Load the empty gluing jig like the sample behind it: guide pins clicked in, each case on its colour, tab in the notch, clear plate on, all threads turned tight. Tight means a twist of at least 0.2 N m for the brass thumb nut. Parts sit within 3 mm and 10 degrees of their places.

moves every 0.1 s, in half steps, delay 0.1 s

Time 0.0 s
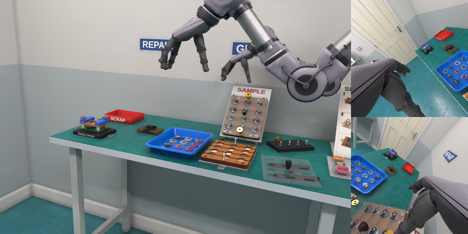C515 R569539587500600500408500539096t515488623i526605624m505606625r484606622l460602603e647534540 L508517469500600500592500461096t515512623i526395624m505394625r484394622l460398603e587522448

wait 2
Rr501490501l500498501
Rr504458494l505476507
Rr505437467l511447495
Rr504448447l512439467
Rr501476456l508460453
Rr500495478l502488465
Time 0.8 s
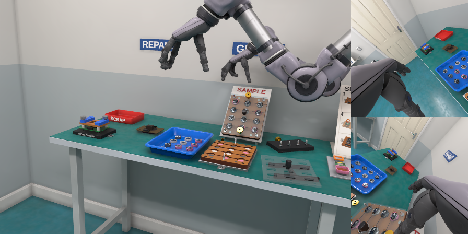C515 R569539587500600500408500539096t515488623i526605624m505606625r489544592l471550599e647534540 L508517469500600500592500461096t515512623i526395624m505394625r484394622l460398603e587522448

Rr500499493l499501484
Rr500500495l500501494
Rl500500496 B500503500
B500509500
Rr500500499 B500519500
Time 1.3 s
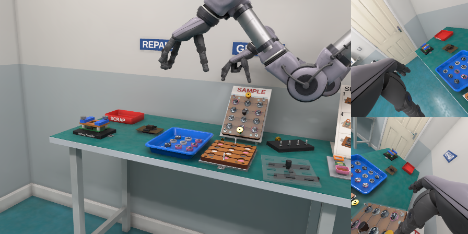C515 R569539587500600500408500539096t515488623i526605624m505606625r489540567l473537561e647534540 L508517469500600500592500461096t515512623i526395624m505394625r484394622l460398603e587522448

B500529500
B501539499
B501547499
B501554500
B500559500
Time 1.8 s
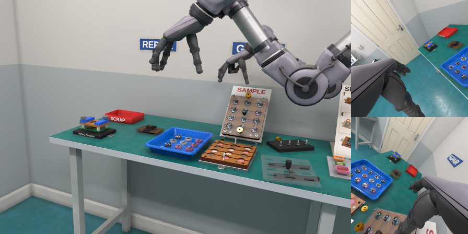C515 R562539572500600500408500540096t515488623i526605624m505606625r489540566l473537560e640534525 L501517454500600500592500460096t515512623i526395624m505394625r484394622l460398603e581522433

B501566499
B501569499
B501572499
B501572499
B501571499
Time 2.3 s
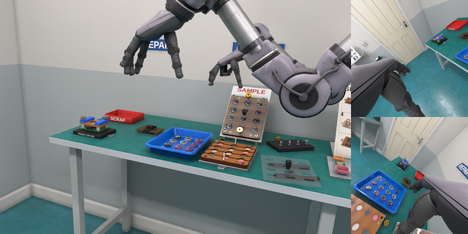C515 R548539541500600500408500540096t515488623i526605624m505606625r489540566l473537560e627534494 L487517423500600500592500460096t515512623i526395624m505394625r484394622l460398603e567522402

B501570500
B500566500
B500563500
B501557499
B501551499
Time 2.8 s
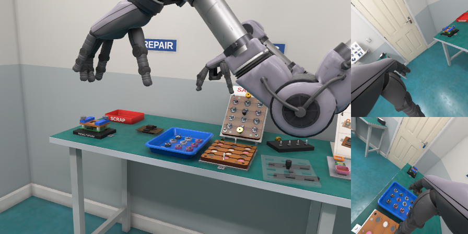C515 R533539505500600500408500540096t515488623i526605624m505606625r489540566l473537560e610534456 L472517388500600500592500460096t515512623i526395624m505394625r484394622l460398603e550522364

B501542499
B500534500
B500525500
B500516500
hold
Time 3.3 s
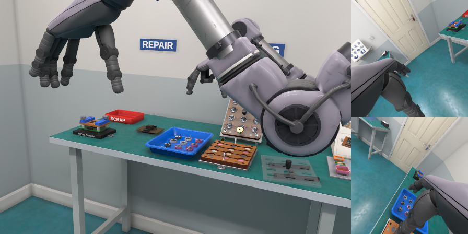C515 R526539489500600500408500540096t515488623i526605624m505606625r489540566l473537560e604534442 L464516372500600500592500460096t515512623i526395624m505394625r484394622l460398603e543522351

hold
hold
hold
hold
R516508508500506500500t500502501i500498501m500498500
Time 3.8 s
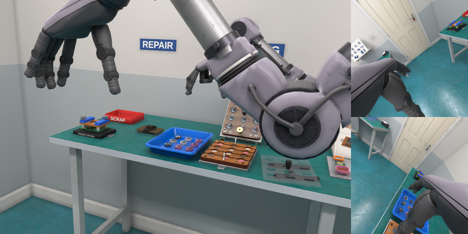C515 R525539488500600500408500540096t515488623i526605624m505606625r489540566l473537560e603534441 L464517371500600500592500460096t515512623i526395624m505394625r484394622l460398603e543522350

R536518518500512500500t500505501i499495501m500494500
R559530527500520500500t500508501i499492501m500491500
R573538534500526500500t500510501i499490500m500490500
R583544540500530500500t500511500i499490500m500489500
R587544542500530500500t500511500i499490500m500489500
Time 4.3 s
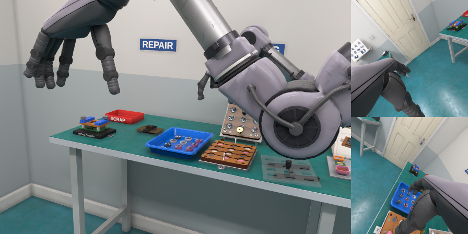C515 R536545493500600500415500552086t515496624i525597626m505598625r489540566l473537560e616537444 L463517371500600500592500460096t515512623i526395624m505394625r484394622l460398603e543522350

R587544542500530500500t500511500i499490500m500489500
R588546541500532500500t500511500i499489500m500489500
R588546541500532500500t500511500i499489500m500489500
R588544541500530500500t500511500i499489500m500489500
R587544542501530498500t500510500i499489500m500489500
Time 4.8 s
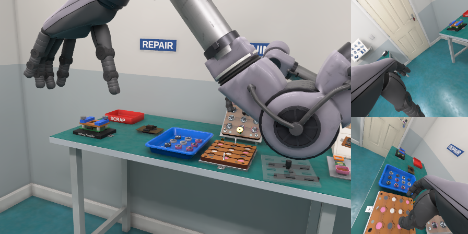C515 R559556504500600500433500574053t515513624i523580626m505581625r489540566l473537560e645536454 L464517371500600500592500460096t515512623i526395624m505394625r484394622l460398603e543522350

R588546543501532498500t500509500i499489500m500489500
R587546542500532500500t500510500i499489500m500489500
R588546541500532500500t500510500i499494500m500495500
R583544540500530500500t500506500i500495500m500495500
R577540536500528500500t500504500m500497500
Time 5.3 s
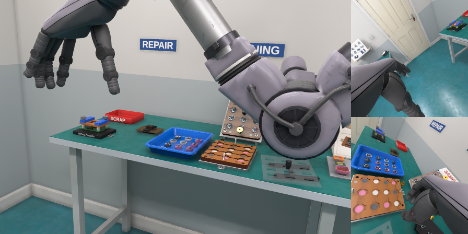C515 R584569516500600500458500591020t515529625i522564626m505565625r489540566l473537560e673522465 L464517371500600500592500460096t515512623i526395624m505394625r484394622l460398603e543522350

R560530528500522500500t500503499i500496499m500497499
R540520518500514500500t501514495i499492497m500493497r500500498l500500498
R518510509t500501500i500499500m500499500r500501500l500501500
Rt500507498i500497499m500497499r500500499l500500499
Rt501510496i500495498m500495498r500500497l500500498
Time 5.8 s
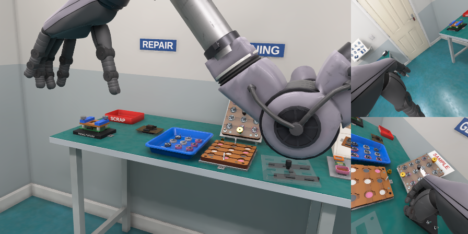C515 R595575521500600500471500596004t516538622i521557624m505558624r489540565l473538559e680516469 L464517371500600500592500460096t515512623i526395624m505394625r484394622l460398603e543522350

Rt500496502i500503501m500502501r500500501l500500501
Rt499492503l500500501
hold
hold
R511506512502502501500t500499500
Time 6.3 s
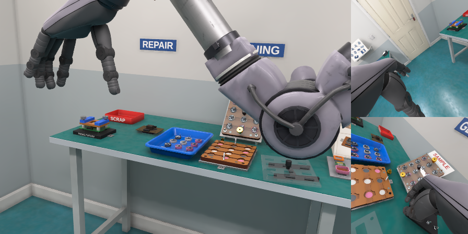C515 R595575521500600500471500596013t515533625i522561626m505561625r489540566l473538559e680516469 L463517371500600500592500460096t515512623i526395624m505394625r484394622l460398603e543522350

R525512528506502501500
R542520545509500501500
R552526556512500503500
R553532554511500505500
R545532545510500504500
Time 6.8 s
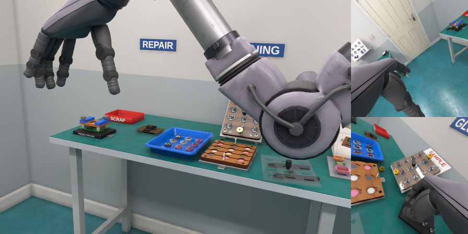C515 R603579530499600505472494596013t515533624i522561626m505561625r489540566l473538559e684509473 L463517371500600500592500460096t515512623i526395624m505394625r484394622l460398603e543522350

R530532531506500501500
R514528518
R506516506
R502506501
hold
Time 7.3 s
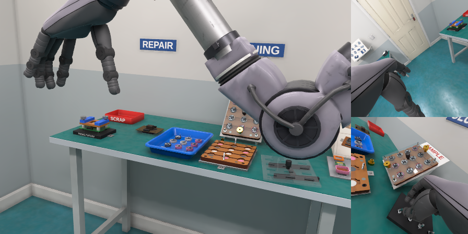C515 R610586537497599510472490595013t515533624i522561626m505561625r489540566l473538559e685509473 L463517371500600500592500460096t515512623i526395624m505394625r484394622l460398603e543522350

hold
hold
R498512499
R498524499
R499530497
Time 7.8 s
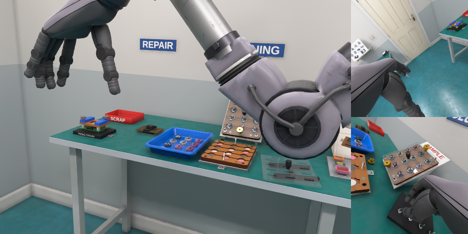C515 R610588537497599510472490595013t515533624i522561626m505561625r489540566l473538559e685510472 L464517371500600500592500460096t515512623i526395624m505394625r484394622l460398603e543522350

R499526497t500502500i500497500m500498500
R500524500t500505500i499494500m500495500
R500520500t500505500i499494500m500495500
R500512500t500505500i499493500m500495500
Rt500505500i499494499m500495500
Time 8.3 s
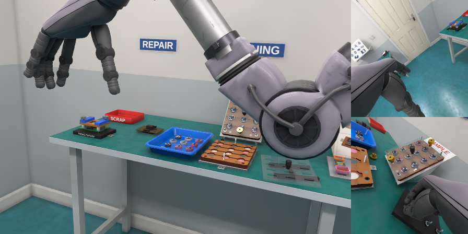C515 R610594537497599510472490595004t515537624i521556626m505557625r489540566l473538559e681516467 L463517371500600500592500460096t515512623i526395624m505394625r484394622l460398603e543522350

R500500500t500505500m500495500
Rt500502499m500499499r500500499
Rr500500498l500500499
R500498500
R500490500r500500498l500500498
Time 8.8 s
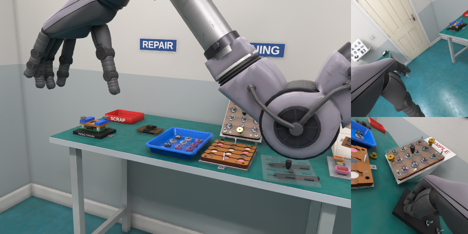C515 R610594537497599510472490595000t515539624i521552626m505554625r489540565l473538559e681516467 L463517371500600500592500460096t515512623i526395624m505394625r484394622l460398603e543522350

R499476502i500498499
R497458501502500501500
R488446497
R456452487504500500500
R423466476504500500500i500498500
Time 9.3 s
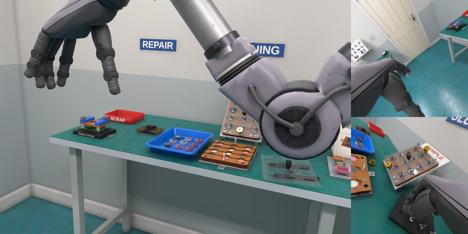C515 R606584536497599512472488595000t514539624i521552625m505554625r489540564l473538557e683511471 L464517371500600500592500460096t515512623i526395624m505394625r484394622l460398603e543522350

R401484466503500502500
R397494469
R408504473503500502500
R424510478
R450520483503500499500
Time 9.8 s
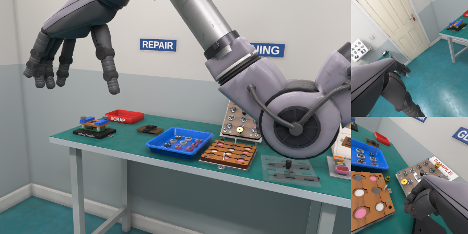C515 R584582529495599514472485595000t514539624i521552626m505554625r489540564l473538557e667528460 L463517371500600500592500460096t515512623i526395624m505394625r484394622l460398603e543522350

R472526492
R489530495
R497528498
R498518499
hold
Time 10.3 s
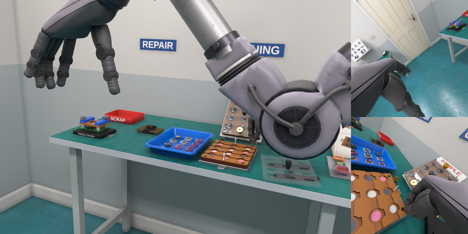C515 R578589527496599515472484595000t514539624i521552626m505554625r489540564l473538557e656535453 L464517371500600500592500460096t515512623i526395624m505394625r484394622l460398603e543522350

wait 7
R502500501
hold
hold
R499498502
hold
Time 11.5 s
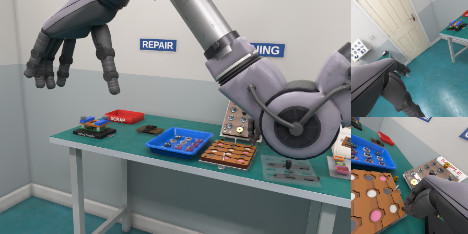C515 R578589528496599515472484595000t514539624i521552626m505554625r489540564l473538557e656534453 L463517371500600500592500460096t515512623i526395624m505394625r484394622l460398603e543522350

hold
R501500498
R500500496
hold
hold
hold
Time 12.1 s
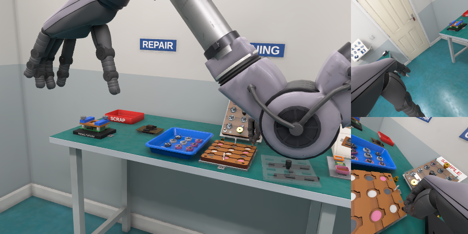C515 R578589527496599515472484595000t514539624i521552626m505554625r489540564l473538557e656535453 L464517371500600500592500460096t515512623i526395624m505394625r484394622l460398603e543522350

hold
hold
hold
hold
R498500499
R498500496
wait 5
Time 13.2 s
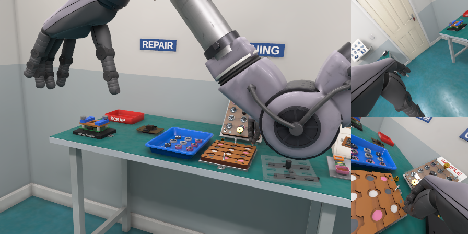C515 R578589527496599515472484595000t514539624i521552626m505554625r489540564l473538557e656535453 L463517371500600500592500460096t515512623i526395624m505394625r484394622l460398603e543522350

hold
hold
R501500498
R499500497
R499500497
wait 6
R501502506493500500500
R501504510485500498500
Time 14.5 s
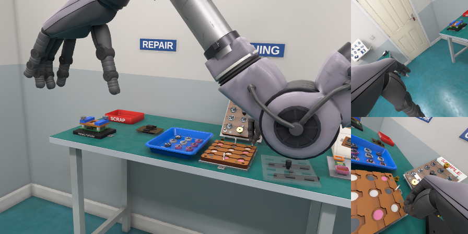C515 R578589526496599515472485595000t514539624i521552626m505554625r489540564l473538557e656535453 L463517371500600500592500460096t515512623i526395624m505394625r484394622l460398603e543522350

R499504513483500497500
R497502512486500496500
hold
hold
hold
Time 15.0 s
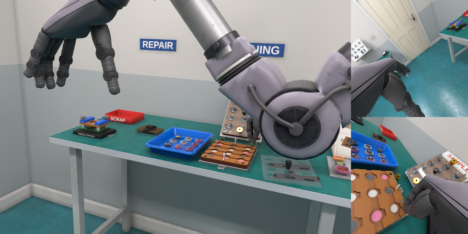C515 R578590528498600504472496596000t514539624i521552626m505554625r489540564l473538557e654533458 L463517371500600500592500460096t515512623i526395624m505394625r484394622l460398603e543522350

hold
R501504503
R501508506
R502508504
R503508499
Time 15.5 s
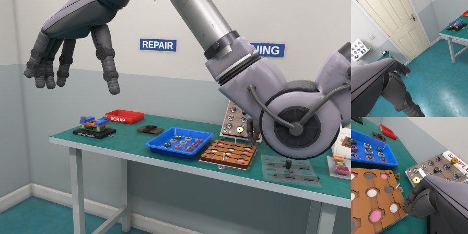C515 R578591529498600504472496596000t514539624i521551626m505554625r489540564l473538557e654533458 L463517371500600500592500460096t515512623i526395624m505394625r484394622l460398603e543522350

R503510495
R503512495
hold
hold
R504510493497500501500
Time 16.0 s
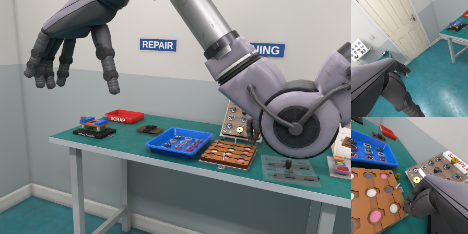C515 R578592529498600505471495596000t515539624i521551626m505554624r489540564l473538557e654534457 L463517371500600500592500460096t515512623i526395624m505394625r484394622l460398603e543522350

hold
hold
R503510495498500499500
hold
hold
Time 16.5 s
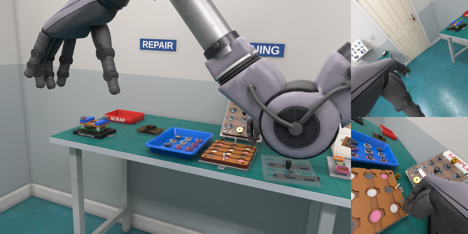C515 R578592529497600504471495596000t515539624i521551626m505554624r489540564l473538557e654533457 L463517371500600500592500460096t515512623i526395624m505394625r484394622l460398603e543522350

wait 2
R502506497
R501500498
R501498498
R499494497
R498492496
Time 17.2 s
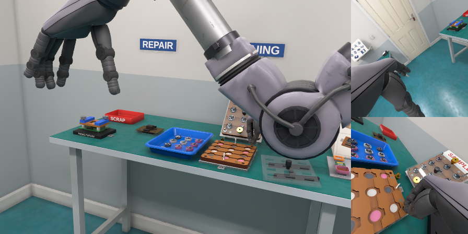C515 R578591529498600503471496596000t515539624i521551626m505554625r489540564l473538557e654533458 L463517371500600500592500460096t515512623i526395624m505394625r484394622l460398603e543522350

R498492496
R498496496
hold
hold
hold
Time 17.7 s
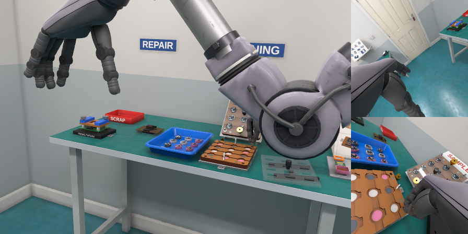C515 R578590528498600503471496596000t515539624i521551626m505554625r489540564l473538557e654533458 L463517371500600500592500460096t515512623i526395624m505394625r484394622l460398603e543522350

hold
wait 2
R503502499509500501500
R504504498520500503500
R503506495521500504500
R500506496517500503500
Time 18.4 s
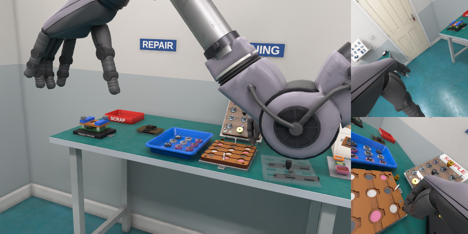C515 R578590528497599512471488595000t515539624i521551626m505554625r489540564l473538557e655534455 L464517371500600500592500460096t515512623i526395624m505394625r484394622l460398603e543522350

R500502500511500502500
R500502500
hold
hold
R501502503
R502506504
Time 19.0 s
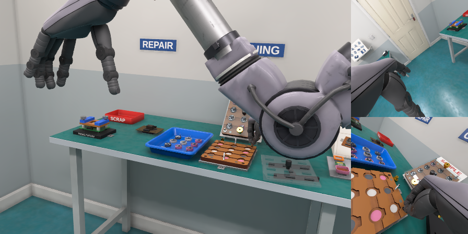C515 R578591528495598518472481594000t515539624i521551626m505554625r489540564l473538557e655535452 L463517371500600500592500460096t515512623i526395624m505394625r484394622l460398603e543522350

R502508501
R502510497
R503510495
hold
hold
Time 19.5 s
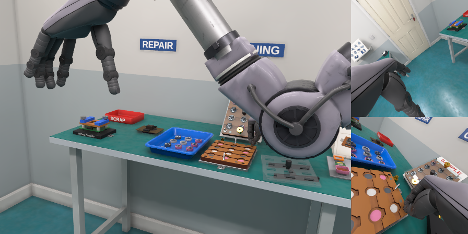C515 R578592528495598519472481594000t515539624i521551626m505555625r489540564l473538557e655535452 L463517371500600500592500460096t515512623i526395624m505394625r484394622l460398603e543522350

hold
R503514495t501503499i500498499m500498499
R506520494t501504499m500497499r500500498l500501499
R507524493i500498499l500501498
R510528492r500500497
